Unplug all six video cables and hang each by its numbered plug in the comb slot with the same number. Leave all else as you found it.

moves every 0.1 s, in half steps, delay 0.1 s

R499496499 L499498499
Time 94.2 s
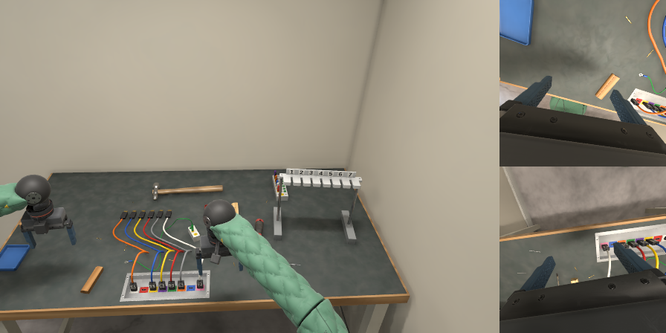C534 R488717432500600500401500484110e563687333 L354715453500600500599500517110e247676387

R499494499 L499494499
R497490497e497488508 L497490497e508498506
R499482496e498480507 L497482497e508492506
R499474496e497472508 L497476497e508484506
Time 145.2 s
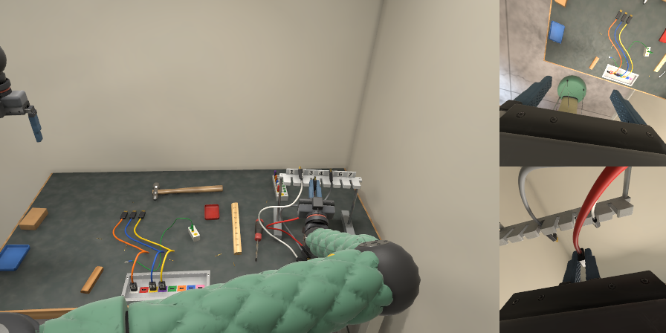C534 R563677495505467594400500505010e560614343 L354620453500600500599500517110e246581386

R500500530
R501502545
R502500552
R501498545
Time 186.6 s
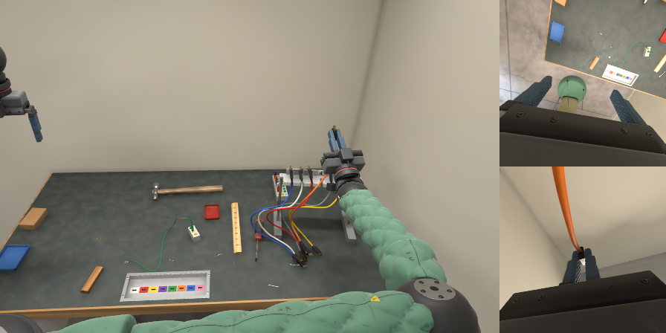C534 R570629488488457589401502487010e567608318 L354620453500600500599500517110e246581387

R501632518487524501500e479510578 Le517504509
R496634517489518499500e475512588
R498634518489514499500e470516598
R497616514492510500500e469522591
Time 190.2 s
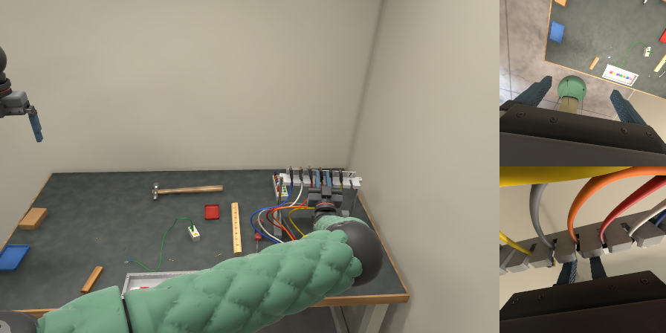C534 R572678510504467594400500504023e551618358 L354620453500600500599500516110e246581387

R497492416484500501500
R497490413469500501540
R497486416455500501540
R495484423448500502540
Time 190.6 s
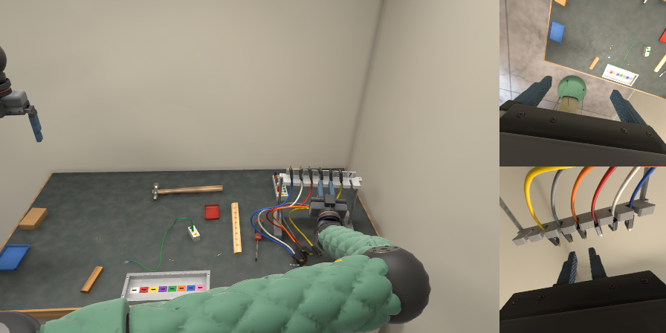C534 R572677493505482598400499505023e561613338 L354620453500600500599500517110e246581386

R495482432449498500540
R493484444457498501531
R494486457472498502500
R493488469484498501500
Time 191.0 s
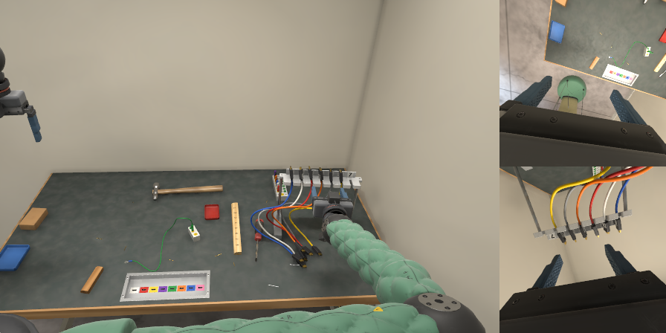C534 R571674480505515599400500505079e568609313 L353620453500600500599500517110e246581386

R495490480492498500500
hold
hold
hold
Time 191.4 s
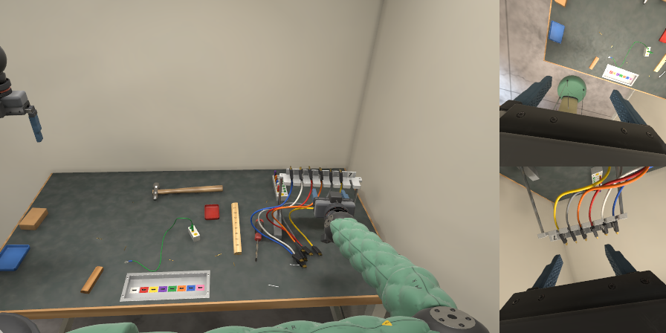C534 R571674477504521598400500504079e569608307 L354620453500600500599500516110e246581387

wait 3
R496494498
hold
R496494496
hold
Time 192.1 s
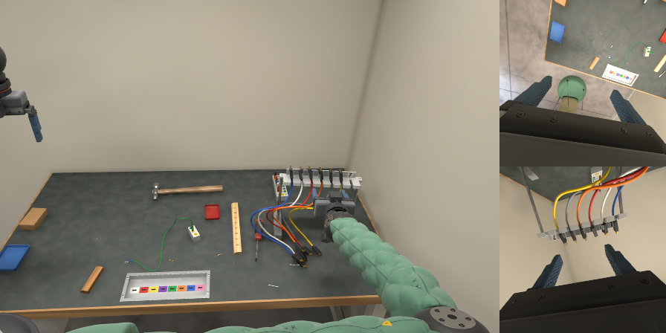C534 R571674477504521598400500504079e569608307 L354620453500600500599500517110e246581387

hold
hold
hold
hold
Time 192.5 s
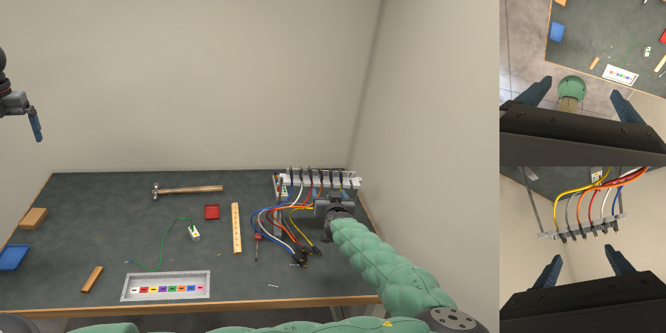C534 R571674477504521598400500504079e569608307 L354620453500600500599500517110e246581387

hold
hold
hold
hold
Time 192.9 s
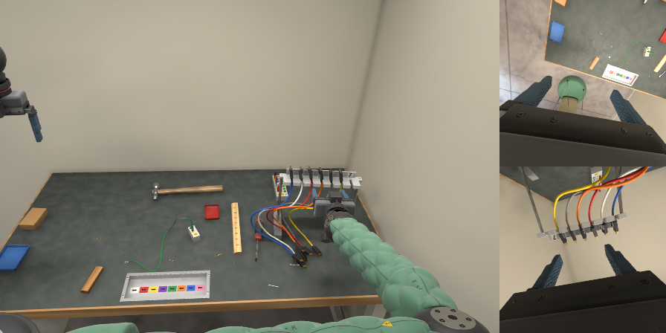C534 R571674477504521598400500504079e569608307 L354620453500600500599500517110e246581387

done
